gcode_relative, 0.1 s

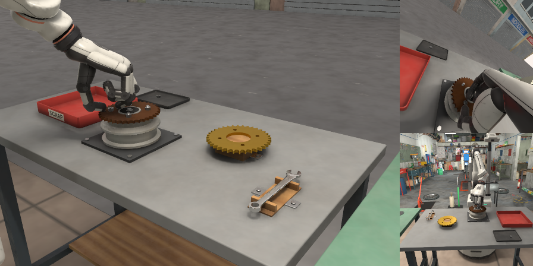R 525 35 84, 0 1 -100, 93 -37 0, 8, tips 25 46 155, 25 88 156, 9 62 105, -14 57 94, -30 56 84. Base. Camera 18 -751 409, 66 64 -39, 69 -73 -1

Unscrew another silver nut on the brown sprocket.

G91 G1 X-0.6 Y0.4 Z0.0 A0.1 B0.1 C-8.1 S7.9
